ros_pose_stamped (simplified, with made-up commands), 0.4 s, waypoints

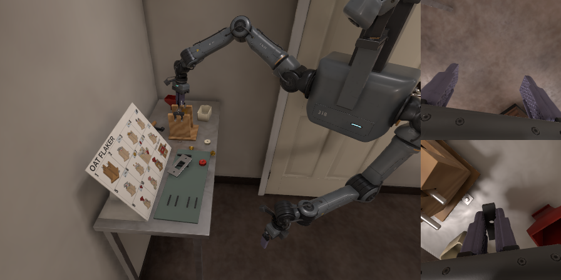R 280 -782 963, 17 0 -99, -2 -100 0, 17. L 460 -10 655, 2 -4 -100, -95 30 -3, 94. Base. Camera 1025 130 1623, -58 -52 -63, -67 74 0
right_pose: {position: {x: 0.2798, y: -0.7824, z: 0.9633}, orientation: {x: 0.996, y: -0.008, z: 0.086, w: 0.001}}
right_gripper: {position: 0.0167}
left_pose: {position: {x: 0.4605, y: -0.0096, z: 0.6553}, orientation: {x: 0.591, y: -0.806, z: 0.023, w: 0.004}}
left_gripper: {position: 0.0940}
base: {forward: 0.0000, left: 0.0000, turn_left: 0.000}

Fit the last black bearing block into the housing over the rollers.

right_pose: {position: {x: 0.2953, y: -0.7549, z: 1.0533}, orientation: {x: 0.963, y: -0.257, z: 0.084, w: 0.024}}
right_gripper: {position: 0.0071}
left_pose: {position: {x: 0.4603, y: -0.0092, z: 0.6561}, orientation: {x: 0.591, y: -0.806, z: 0.023, w: 0.004}}
base: {forward: 0.0000, left: 0.0000, turn_left: -0.001}
